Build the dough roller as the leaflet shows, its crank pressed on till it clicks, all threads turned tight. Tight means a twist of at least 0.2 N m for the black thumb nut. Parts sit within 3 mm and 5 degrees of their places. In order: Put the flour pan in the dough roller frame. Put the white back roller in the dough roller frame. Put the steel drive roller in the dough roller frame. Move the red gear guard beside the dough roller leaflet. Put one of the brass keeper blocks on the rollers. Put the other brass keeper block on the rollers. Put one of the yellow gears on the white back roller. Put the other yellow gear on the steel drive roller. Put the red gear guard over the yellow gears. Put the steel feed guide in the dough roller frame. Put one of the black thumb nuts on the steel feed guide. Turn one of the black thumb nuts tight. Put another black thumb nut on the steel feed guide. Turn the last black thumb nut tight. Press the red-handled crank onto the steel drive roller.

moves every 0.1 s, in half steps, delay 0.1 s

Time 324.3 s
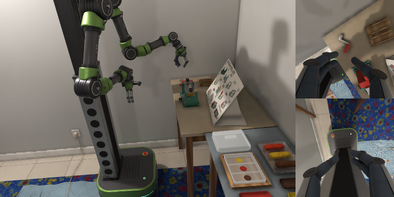C530 R452691574499600496499496400028t500476646i512522647m488522647e416617479 L550676664502599514580507441032t500525646i512476647m488476646e451629638

R496556500e497568520 L498556498e521552508
R496556500e497566520 L498554498e521552508
R496556500e497566520 L498556498e521552508
R496558498e497566520 L496556498e519552509
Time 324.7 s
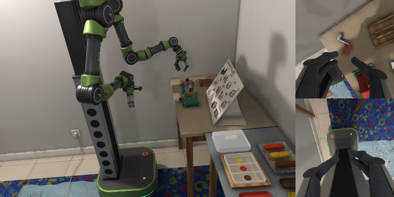C530 R452700574499600496499496400028t500477646i512522647m488522647e416626479 L550685664502599514580507441032t500525646i512476647m488476646e451638638

R496554498e497566520 L496552498e519552509
R496544498e495564518 L496540498e521552508
R496528498 L498524496
hold
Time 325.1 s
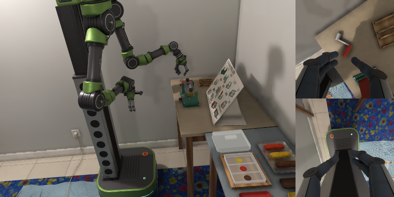C530 R452708574499600496499496400028t500477646i512522647m488522647e416635479 L550693664502599514580507441032t500525646i512476647m488476646e451647638

hold
hold
L497516516
L499530536
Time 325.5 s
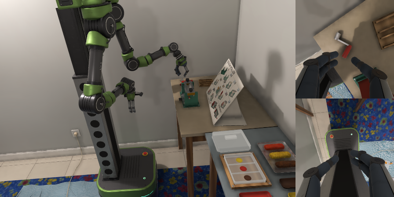C530 R452709574499600496499496400028t500477646i512522647m488522647e416637479 L550695664502599514580507441032t500525646i512476647m488476646e452649638

L498544560
L499552572
L499548568
L498540554
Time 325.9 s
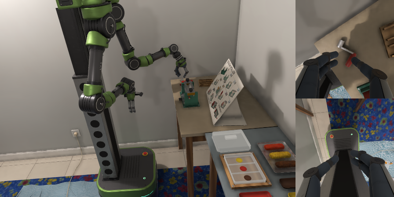C530 R452709574499600496499496400028t500477646i512522647m488522647e416637479 L551701673501599514580507441032t500525646i512476647m488476646e454649640

L498524532
hold
hold
hold
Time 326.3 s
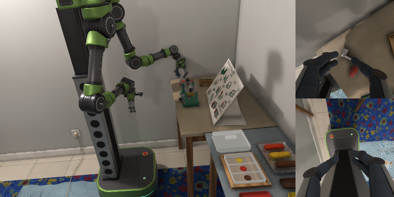C530 R452709574499600496499496400028t500477646i512522647m488522647e416637479 L551705679502599514580507441032t500525646i512476647m488476646e456648642

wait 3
L496518500500502500500
L496532502
L496542504
L498542504
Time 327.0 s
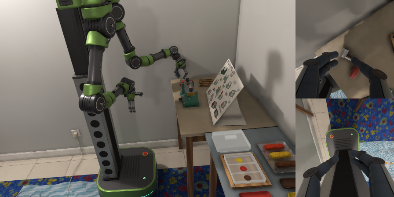C530 R452709574499600496499496400028t500477646i512522647m488522647e416637479 L551707679502599514580507440032t500525646i512476647m488476646e456648643

L498538504
L498534502500500498500
L498524500
hold
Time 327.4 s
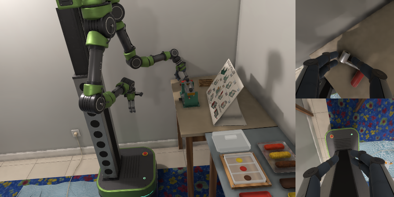C530 R452709574499600496499496400028t500477646i512522647m488522647e416637479 L551714680501599513580507440032t500525646i512476647m488476646e457648643

L496506498t500501500
hold
R498502500
Lt500502501
Lt500496501i500505500m500504500
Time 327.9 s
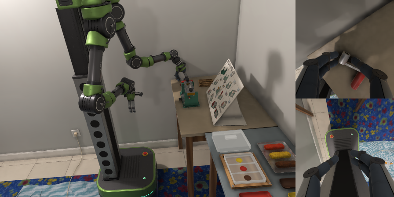C530 R452709574499600496499496400028t500477646i512522647m488522647e416637479 L551715680503599513580506440031t500524645i512476647m488476646e456648643

hold
Lt500495500i500505500m500504500
Lt500494500i500505500m500504500
Lt500494500i500505500m500504500
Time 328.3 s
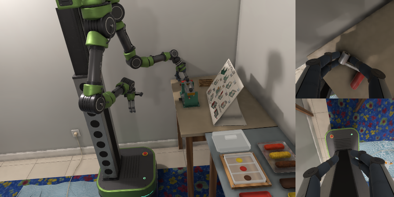C530 R452709574499600496499496400028t500477646i512522647m488522647e416637479 L551715680503599513580505440024t500521646i512481647m488480646e456648643

Lt500495500i500505500m500504500
Lt500495500i500505500m500504500
Lt500499500i500506500m500505500
Li500500499m500505500
Li500500499m500505500
Lm500506500
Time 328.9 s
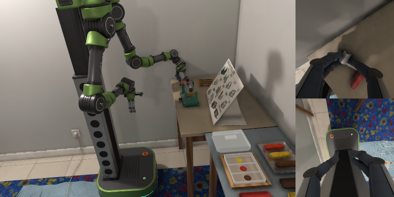C530 R452709574499600496499496400028t500477646i512522647m488522647e416637479 L551715681503599513580506440015t500518646i512486647m488485647e456648643

Lm500506500
Lm500507499
Lm500507499
Lm500503499
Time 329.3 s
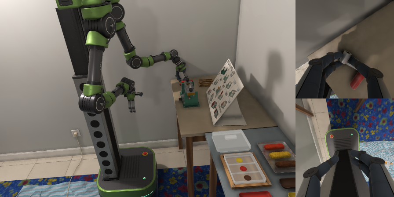C530 R452709574499600496499496400028t500477646i512522647m488522647e416637479 L551715681503599513580506440013t500518646i512485647m488490647e456648643

Lt500489496i500507497m500508496
Lt500480491i500514494m500515493
Lt500475487i500519492m500519490
hold
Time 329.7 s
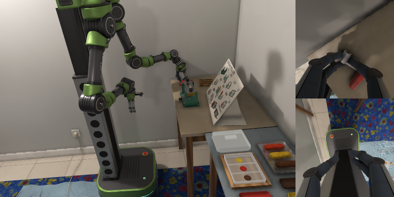C530 R452709574499600496499496400028t500477646i512522647m488522647e416637479 L551715681503599513580506440008t500515644i512486646m488493646e457648643

Lt500478489i500520492m500516492
Lt500479490i500520491
hold
hold
R523496490502510498500 L496484498
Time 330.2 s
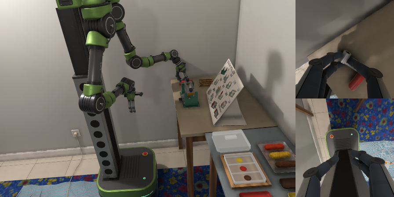C530 R452709574499600496499496400028t500477646i512522647m488522647e416637479 L551715681503599513580506440007t500514644i512486646m488494646e456648643

R553488480504522496500 L496462498
R588480463507536491500 L498430494502504502500t500482492i500519492m500514493
R609474452507544489500 L499402488506508502500t500486495i500515494m500510495
R622470443509550487500 L500380476514518503500t500485494i500516493m500511495
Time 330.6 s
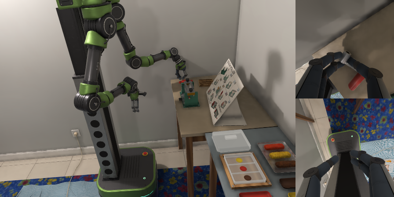C530 R461707571501600499486499401028t500477646i512522647m488522647e409637481 L551709681502599514579507439007t500514644i512486646m488494646e456648643

R630468438507552487500 L499366466523528506500t500482492i500518492m500513494
R634468436507554485500 L498362452533538508500t500480490i500520491m500515492
R635468434507554485500 L496364442541546511500t500479490i500521491
R633468432507554485500 L493378428549556512500
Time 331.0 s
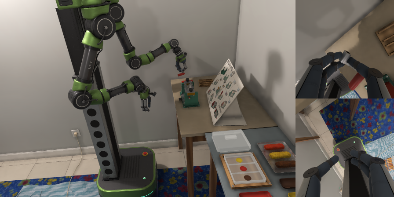C530 R482702562507600502459505409028t500477646i512522647m488522647e395637496 L551688676503596526568517429007t500514644i512486646m488494646e456648641

R633468432507554485500 L492394420557564514500
R633468430507554485500 L492410414561570514500
R633468430507554485500 L494420414561572514500
R629468426507554487500 L494424414561572514500
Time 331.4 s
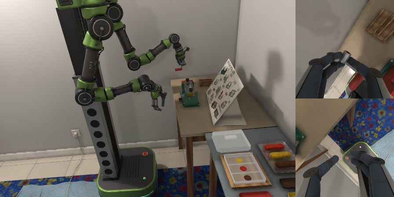C530 R503696552515599503435512425028t500477646i512522647m488522647e396641512 L550670664511584553539545420007t500514644i512486646m488494646e456648637

R627470424505552488500 L494430414561572516500
R620470419505550488500 L492440414561572516500
R612472417505546488500 L492454414561572518500
R591476425503538488500 L492470414561570518500
